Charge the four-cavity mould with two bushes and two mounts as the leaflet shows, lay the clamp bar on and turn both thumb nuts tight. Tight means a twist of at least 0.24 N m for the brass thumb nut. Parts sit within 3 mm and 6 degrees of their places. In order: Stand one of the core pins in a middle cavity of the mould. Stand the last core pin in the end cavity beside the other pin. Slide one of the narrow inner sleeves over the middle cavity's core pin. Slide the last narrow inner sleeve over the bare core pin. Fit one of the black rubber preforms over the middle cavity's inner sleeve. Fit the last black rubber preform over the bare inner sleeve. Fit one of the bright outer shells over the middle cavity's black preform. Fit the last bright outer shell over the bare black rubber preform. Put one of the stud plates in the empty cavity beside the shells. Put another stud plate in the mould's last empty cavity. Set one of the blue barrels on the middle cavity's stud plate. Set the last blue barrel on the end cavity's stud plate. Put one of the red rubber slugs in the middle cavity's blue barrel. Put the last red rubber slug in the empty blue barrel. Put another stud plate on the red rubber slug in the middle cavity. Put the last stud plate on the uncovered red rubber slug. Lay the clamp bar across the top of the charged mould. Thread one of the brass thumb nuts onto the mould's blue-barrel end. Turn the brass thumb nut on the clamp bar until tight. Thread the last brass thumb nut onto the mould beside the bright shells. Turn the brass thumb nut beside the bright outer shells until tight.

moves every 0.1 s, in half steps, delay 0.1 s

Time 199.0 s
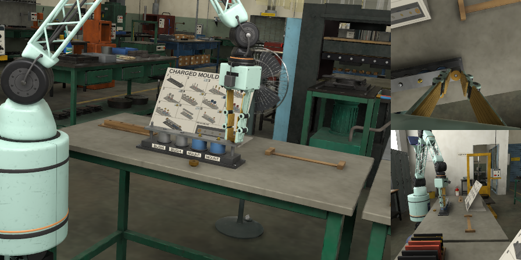C513 R539595640500600500570500429033e461422628

hold
R500500500500484500500
R500500500500452500500
R500500500500428500500
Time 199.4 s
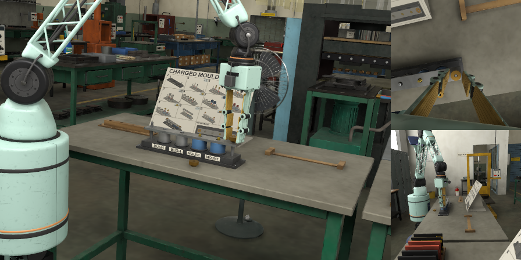C513 R539595640500600500573500432043e461422628

R500500500500418500500
R500500500500416500500
R500500500500418500500
R500500500500418500500
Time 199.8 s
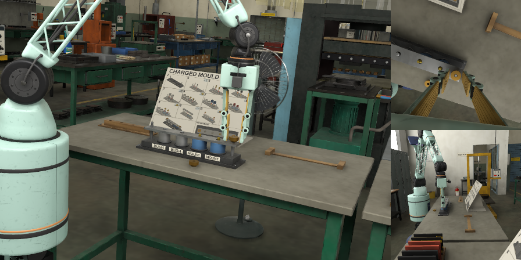C513 R539595640500600500599500483042e461422628

R500500500500416500500
R500500500500418500500
R500500500500418500500
R500500500500418500500
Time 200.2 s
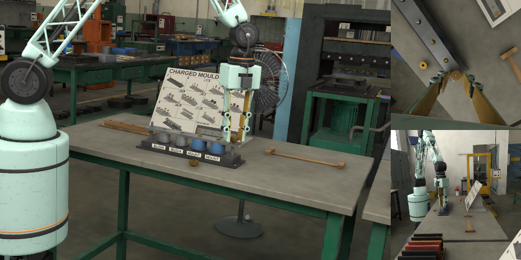C513 R539595640501600500590500544042e461422628

R500500500500418500500
R500500500500418500500
R500500500500418500500
R500500500500418500500
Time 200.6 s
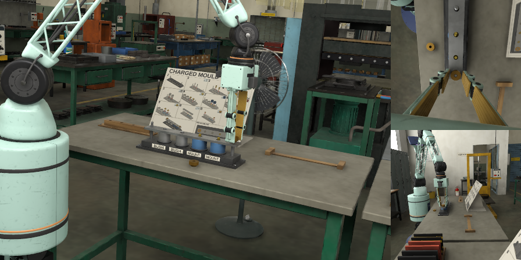C513 R539595640500600500548499588042e461422628

R500500500498418500500
R500500498498418500500
R500500500500418500500
R500500500500418500500
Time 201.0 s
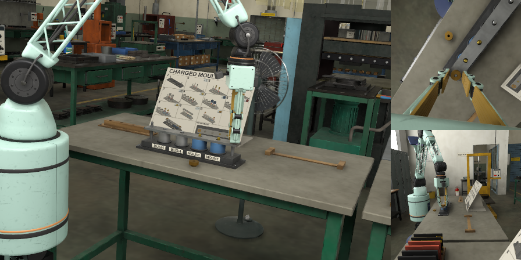C513 R539595640500600500489500599042e461422628

R500500500500418500500
R500500500500418500500
R500500500500418500500
R500500500500418500500
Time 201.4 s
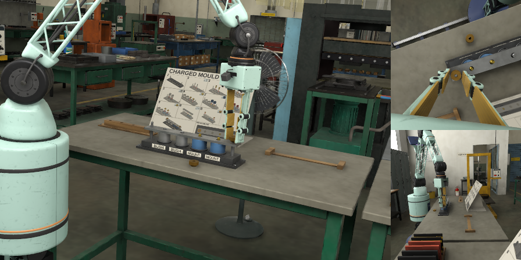C513 R539595640500600500433500575042e461422628

R500500500500418500500
R500500500500416500500
R500500500500416500500
R500500500500418500500
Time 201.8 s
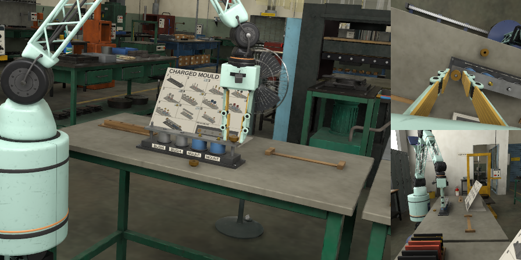C513 R539595640500600500402500522042e461422628

R500500500500418500500
R500500500500418500500
R500500500500418500500
R500500500500418500500
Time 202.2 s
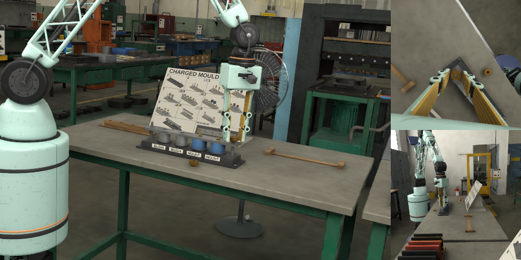C513 R539595640500600500408500461042e461422628

R500500500500418500500
R500500500500436500500
R500500500500470500500
hold
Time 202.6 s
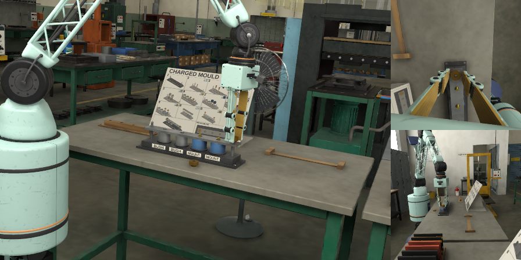C513 R539595640500600500444500417042e461422628

hold
R500500500500500500480
hold
hold
hold
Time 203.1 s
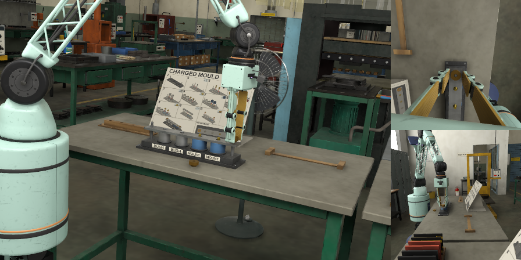C513 R539595640500600500446500416038e461422628

hold
hold
R500500500500506500500
R500500500500536500500
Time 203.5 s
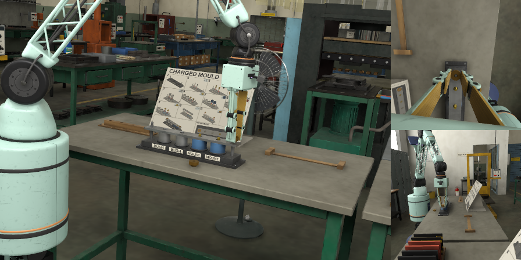C513 R539595640500600500446500416032e461422628

R500500500500566500500
R500500500500580500500
R500500500500582500500
R500500500500582500500
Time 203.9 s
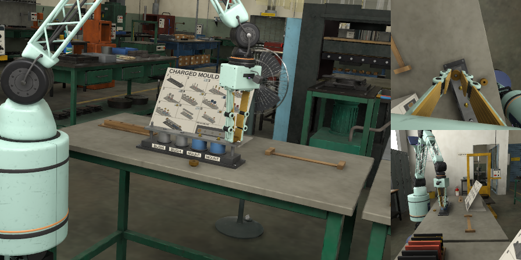C513 R539595640500600500417500444032e461422628

R500500500500584500500
R500500500500584500500
R500500500500582500500
R500500500500582500500
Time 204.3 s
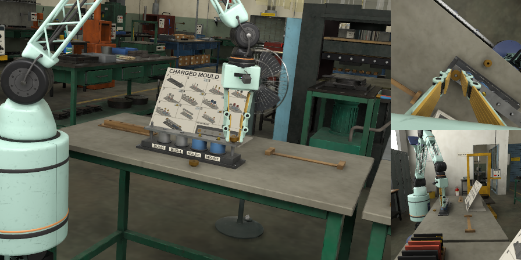C513 R539595640500600500400500503032e461422628

R500500500500582500500
R500500500500582500500
R500500500500582500500
R500500500500582500500
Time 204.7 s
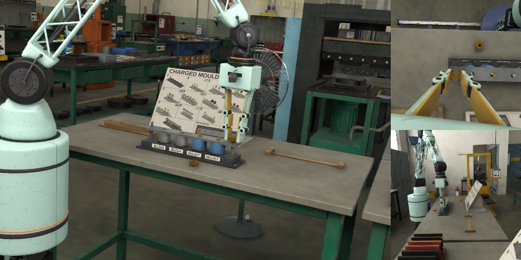C513 R539595640500600500420500560032e461422628

R500500500500584500500
R500500500500584500500
R500500500500582500500
R500500500500582500500
